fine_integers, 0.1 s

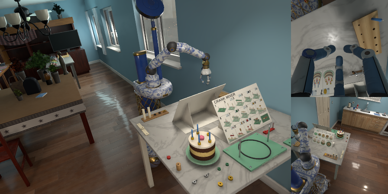R 391 405 151, 0 0 -100, 77 64 0, 23, tips 0 -19 146, 17 10 147, -17 9 147. Base. Camera 1741 -761 876, -85 33 -41, 42 89 -16
39086,40536,15055,-13261,-28474,40,2261,0,-1917,14631,1660,978,14651,-1707,939,14658,0,0,0

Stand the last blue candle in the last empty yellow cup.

38408,45764,14129,-13257,-28492,-122,2221,0,-1925,14630,1599,931,14647,-1635,879,14660,-1,12,1
